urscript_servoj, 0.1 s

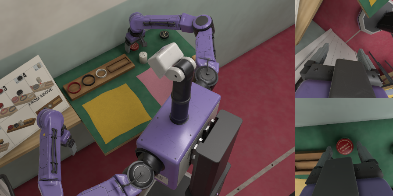R joints 101 67 65 84 -69 -78 57, 569 -455 851, 19 -5 -98, -29 -96 0, 79. L joints 112 68 81 119 -37 -119 13, 429 262 1004, 0 0 -100, -98 -20 0, 94. Torso joints 707. Base. Camera -259 653 2368, 32 -47 -82, -84 -54 -2
servoj([1.7575, 1.1669, 1.1378, 1.4663, -1.1975, -1.3600, 0.9921]) # right
rq_move(41) # right
servoj([1.9557, 1.1838, 1.4206, 2.0782, -0.6463, -2.0692, 0.2249]) # left
rq_move(0) # left
set_torso([0.707])
set_base([0.000, 0.000, 0.0000])

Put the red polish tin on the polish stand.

servoj([1.7518, 1.1668, 1.1396, 1.4649, -1.2013, -1.3536, 0.9898]) # right
set_base([0.000, 0.000, 0.0001])
